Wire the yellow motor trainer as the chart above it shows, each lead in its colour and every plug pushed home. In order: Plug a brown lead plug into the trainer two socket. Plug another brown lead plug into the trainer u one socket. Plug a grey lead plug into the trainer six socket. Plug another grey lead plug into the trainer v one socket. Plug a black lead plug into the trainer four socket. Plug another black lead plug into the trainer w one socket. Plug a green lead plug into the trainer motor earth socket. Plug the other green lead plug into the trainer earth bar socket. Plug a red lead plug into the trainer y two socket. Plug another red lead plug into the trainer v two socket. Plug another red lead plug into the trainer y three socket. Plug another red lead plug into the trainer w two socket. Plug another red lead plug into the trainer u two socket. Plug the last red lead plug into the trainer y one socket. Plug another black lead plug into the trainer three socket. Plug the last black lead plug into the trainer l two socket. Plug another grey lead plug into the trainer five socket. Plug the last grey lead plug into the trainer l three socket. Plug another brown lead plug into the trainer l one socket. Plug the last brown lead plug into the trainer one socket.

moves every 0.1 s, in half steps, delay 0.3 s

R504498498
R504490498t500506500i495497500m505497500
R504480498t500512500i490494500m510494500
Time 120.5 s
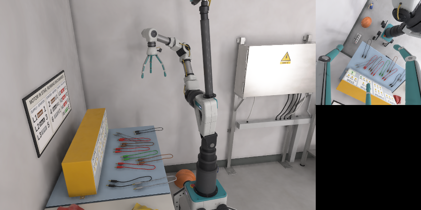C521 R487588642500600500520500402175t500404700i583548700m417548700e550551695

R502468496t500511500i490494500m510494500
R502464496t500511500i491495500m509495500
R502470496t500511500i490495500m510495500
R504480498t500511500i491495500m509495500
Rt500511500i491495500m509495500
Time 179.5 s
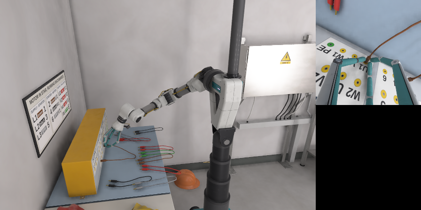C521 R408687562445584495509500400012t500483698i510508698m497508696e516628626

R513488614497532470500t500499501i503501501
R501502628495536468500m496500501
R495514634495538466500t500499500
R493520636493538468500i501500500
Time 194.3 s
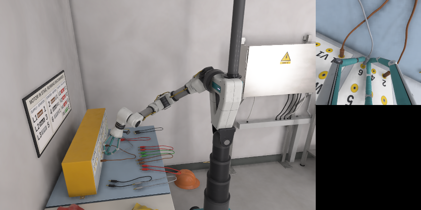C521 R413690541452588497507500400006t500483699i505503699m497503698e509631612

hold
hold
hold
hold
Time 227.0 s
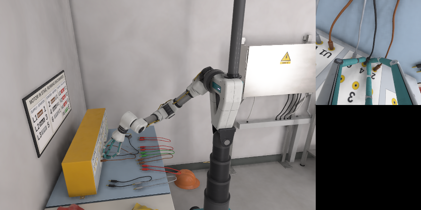C521 R414689531446584496508500400007t500485698i506505697m495505697e513644600

R488496496m518478488
R484496496500504500500t501528488
R482496496m516478488
R482496496
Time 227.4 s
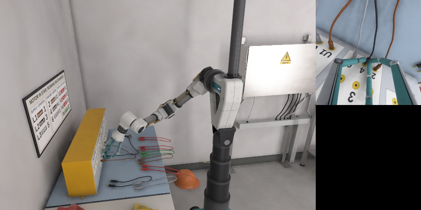C521 R414689531446584496508500400006t500486697i506505697m497506697e513644600

R480496495500502502500
R482496496500502502500t501529488m514478489
R484496498
R484496498500502502500
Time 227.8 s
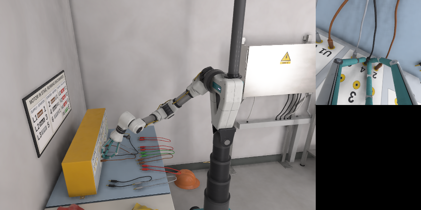C521 R412689530446584497506500400006t500486698i506504697m497505697e512643598

Rt500527490i472484485m523483486
hold
hold
hold
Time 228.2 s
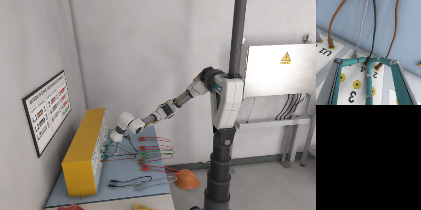C521 R411689530446584498505500400005t500485698i507504697m499505696e511643597

hold
R492498498
R498498498t500520493i478487489m516487490
R502498498t500507498i492495497m506495497
R504498498t500499500i501500500m500501500
Rt500499500i501500500m499501500
R504496498t500499500i501500500m499501500
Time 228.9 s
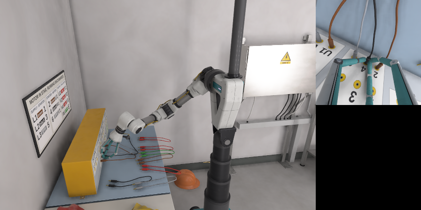C521 R411689530446584498505500400006t500486698i507505697m500505696e511643597

R508488498t500498500i501500500m498501500
R516478500
R528462507500504498500
R540452519500510496500t500501500i501501500m498500500
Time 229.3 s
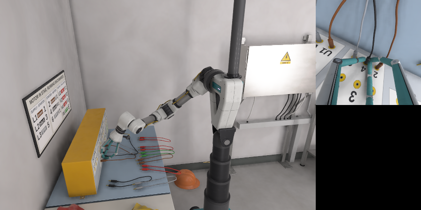C521 R411689530445584498505500400010t500483698i510506698m499506696e512643598

R547452547500526488500t500501501i504502501m491502502
R548460577499542480500t500500501i505503501m489502502
R543478603497556474500t500499501i504502501m491502502
R537494621495564472500t500499501m495501502
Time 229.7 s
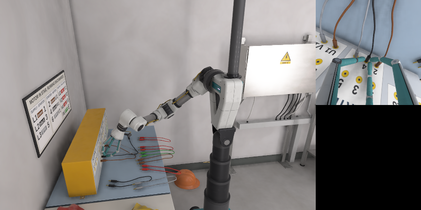C521 R414684532446584499503500400013t500482698i511506698m497507696e512643599

R533508631493566472500i502501501m497501501
R529514635491568472500t500499500
R527516637489568472500m499500500
R527516637487568474500
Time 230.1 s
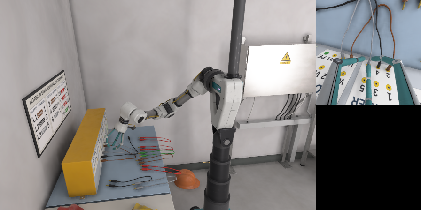C521 R422680547458590510476499403023t500482699i515509699m485509699e513643602

R526516639483568476500
R528516639481566477500e522480565
R530518639478566481500e524458593
R529518637478564483500e525440611
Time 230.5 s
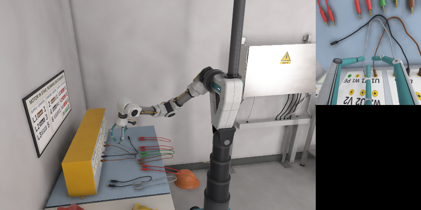C521 R428683570478596516441500419025t500481699i517510700m484510699e516643607

R527520625478560487500e529436607
R523522607480552489500e530450583
R518526576486536494500e527472553
R511528546490522496500
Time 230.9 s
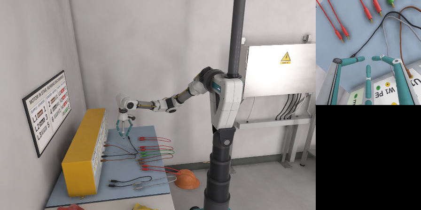C521 R434687593494599509415500447025t500481699i517510700m484510699e520638619

R507522520
hold
hold
hold
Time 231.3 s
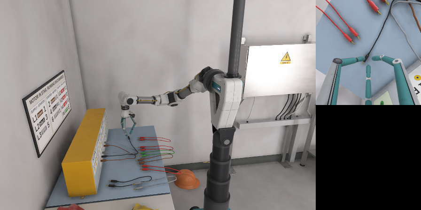C521 R437692607500600500405500468025t500481699i517510700m484510699e525632630

hold
R502508498502500502500
R502520500
R502530498
R502534500
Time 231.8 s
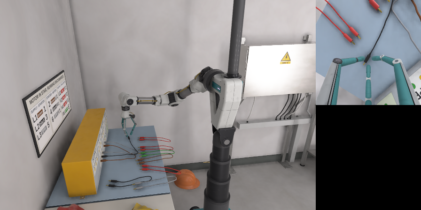C521 R437693608501600499405500470025t500481699i517510700m484510699e526633630

R502530498
R504522498t500502500i498499500m502498500
R504512498t500505500i496497500m504497500
Ri496497500
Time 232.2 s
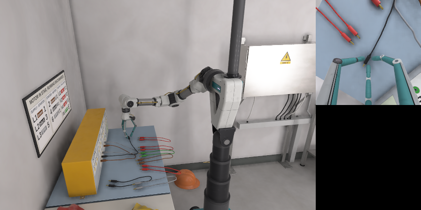C521 R437698608500600500405500470025t500481699i517510700m484510699e526634630

Rt500505500i496498500m504498500
Rt500501500i499499500m501499500
Rt500505498i494496498m506496498
Rt500508497i489493496m510493496
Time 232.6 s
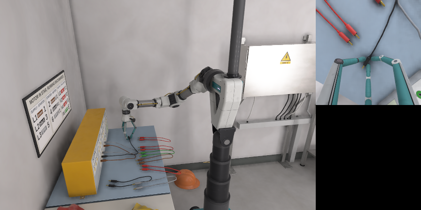C521 R437701608500600500405500470019t500484700i514508700m486508700e527635629

Ri490494496
Rt500508497i494494497
Rt500508498i499494499m503494498
R502500496500496500500m503493498
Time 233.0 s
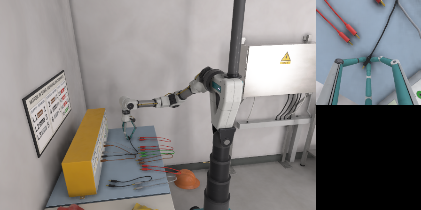C521 R437701608500600500405500470012t500485699i509507698m491507698e527635629

R502500496500468502500i495495498m506494498
R502500496500436502500
R502500496500412502500
R502500498500402500500
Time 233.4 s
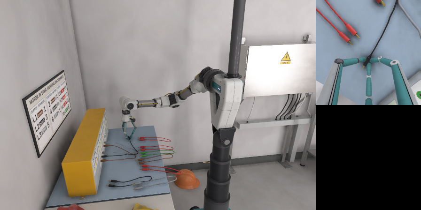C521 R437701608500600500405500469010t500485699i508507698m492507698e527635629

R504500498500398500500
R506500498502402502500
R508502498510428514500
R510502498515458528500
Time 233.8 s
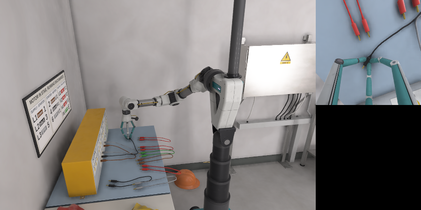C521 R437701608499600500429500429010t500486699i507507698m493507698e527632632

R516504496519482540500
R516504494519494546500i496493498m506494497
R516504492519498548500
R514506492519498548500
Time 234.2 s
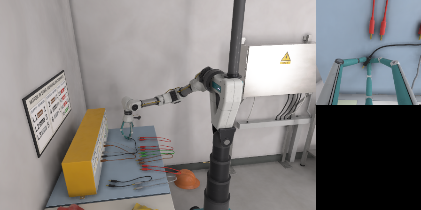C521 R437701608490599505460500408010t500486699i506508698m493507699e529629636

R514506492519498548500
R514506492517498544500i498493498
R512506492511500532500
Ri499492499
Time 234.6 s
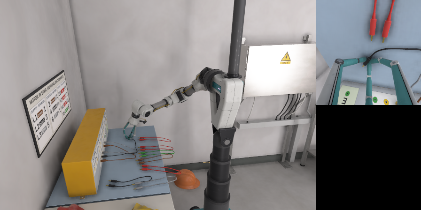C521 R438701608464592515462500408009t500486699i505508697m493507698e541630643

R504502496502500508500
hold
hold
Ri500493499m503495498
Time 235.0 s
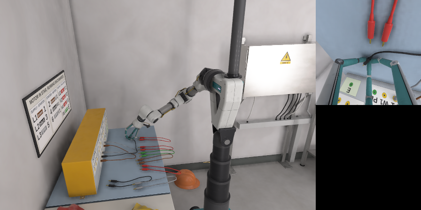C521 R438701608449583521462500408008t500486699i505507697m494506698e549632644

R504500498t500511496i498491498m506493497
R514496494t500514495i494489496m509491495
R526490489m510491495
R536470485500496500500t500514495i494488496
R538446483500490498500m509491495
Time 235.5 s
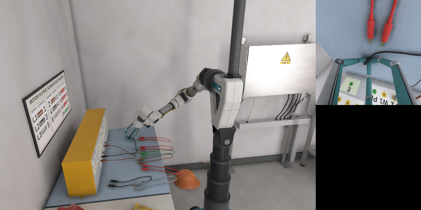C521 R438701608448583521462499408008t500486699i505507697m494506698e549633645

R530416485500482498500m508491496
R518394486500476496500m507491496
R498380484498472494500
R477380475498468494500
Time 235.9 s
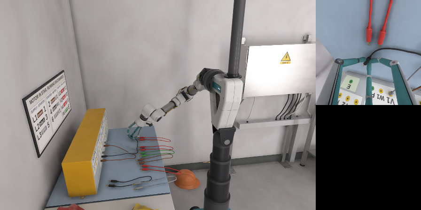C521 R443696605448583519465500406007t500485699i506506697m495505697e551630647

R445402461498468494500
R419434448500466494500
R400472437500468494500
R392502433500468494500
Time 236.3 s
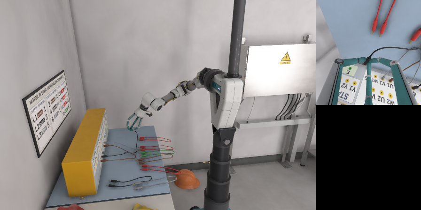C521 R442678602448585510480500402007t500485699i506506697m495505697e550619653

R398530437500468494500
R409550446500470496500i494488496m506491496
R433562462500474496500
R457566477500482498500
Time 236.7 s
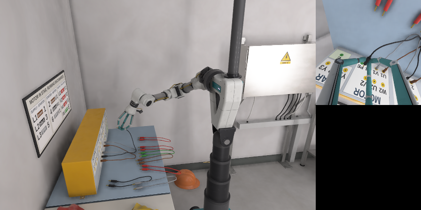C521 R426674592450587501498500400007t500485699i506506697m495505697e537622646

R476558487
R490544494
R496526496500498502500
R500512498t500515495i494488496m505491497
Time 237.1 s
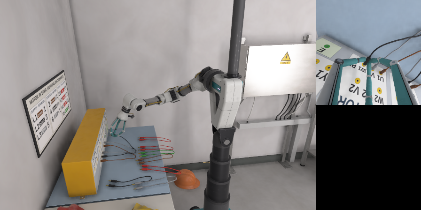C521 R415684586453588494512500401007t500485699i506505697m495505697e528627637

hold
hold
hold
hold
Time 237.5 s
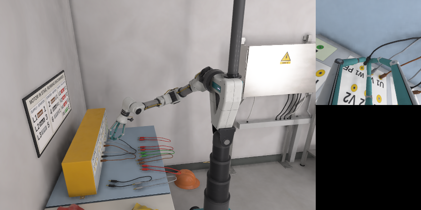C521 R413689585453588493513500401007t500485699i506505697m495505697e527629635

hold
R494496496500500498500
R484496494m504491497
R478498491500500496500
R480498493
R484498496
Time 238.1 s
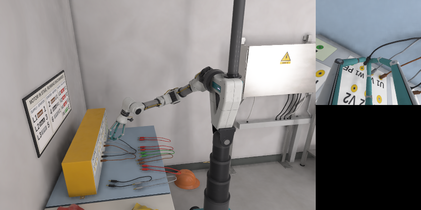C521 R413689585453588493513500401007t500485699i506505697m495505697e527629635

R490500496
R492502496
R494502496500500502500t500516494i495488496m503491497
R496498496500500508500
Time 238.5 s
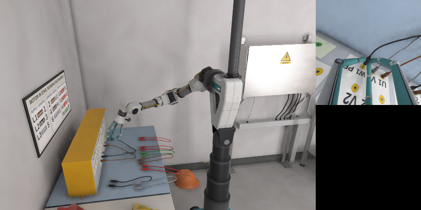C521 R409689585455589493513499401007t500485699i506505697m495505697e524630632

R498496496500500516500
R500494498497500526500
R502494496495500530500
R500492498497500520500
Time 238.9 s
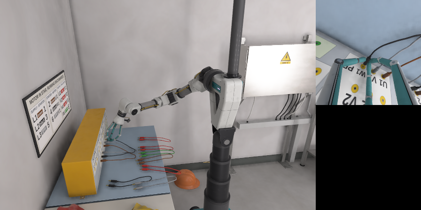C521 R408690584453588493513499401007t500485699i506505697m495505697e523630631

R498490496500500506500m502490498
R496492496500500498500
R498494496
hold
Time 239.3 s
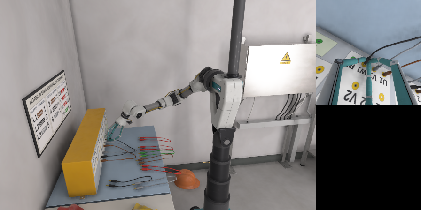C521 R407689584442581492513500401007t500485699i506505697m495505697e529632633

hold
hold
Rt500522491i491485494m505488496
R498496498t500530487i481479488m516481490
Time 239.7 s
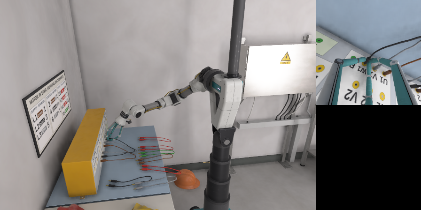C521 R407689584443582492513499401007t500485699i506505697m495505697e528632633

R494496496t500532486i478477486m519479488
R488496496500502500500t500530487
R484498494i478477485
R484496494500504500500
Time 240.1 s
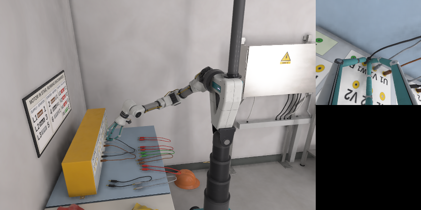C521 R406689584443582492513499401006t500486698i506506697m496505697e528632633

R482496496
R482496496m516479488
R482496496
R484496496500502502500i477477485m514478489
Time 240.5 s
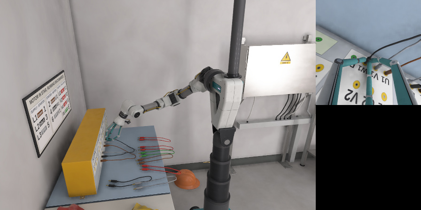C521 R405689584444582493512499401005t500486698i506505697m497505697e527632631

hold
Rt500528489i471482484m524482485
hold
hold
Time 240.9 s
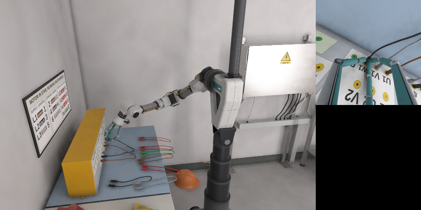C521 R404689583444583494510499401005t500486698i507505697m498505696e525633630

hold
R494496496
R500496496t500521493i478486489m517486490
R504496498t500507498i492495497m506495497
R506496498t500499500i501500500m500501500
Rt500499500i501500500m499501500
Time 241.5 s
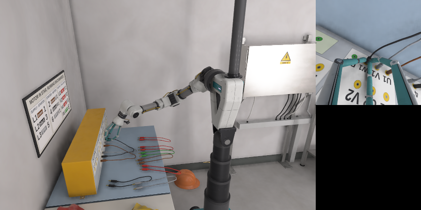C521 R403689584444582494510499400006t500487698i507506697m499506696e525633630

R506496496t500499500i501500500m499501500
R510490498t500498500i501500500m498501500
R518480498
R532466499502500498500
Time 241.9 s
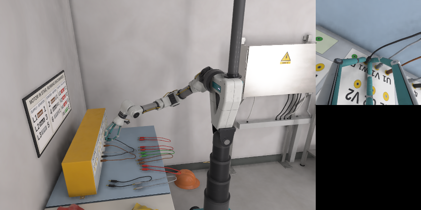C521 R404688584443582494510499401010t500484698i509507698m498507696e526633630

R548454495502498494500i504502500m494502501
R570452486502496486500t500499501i505502501m491502502
R593460472503494476500i505502501m490501502
R609476459505492470500t500499501i503501501
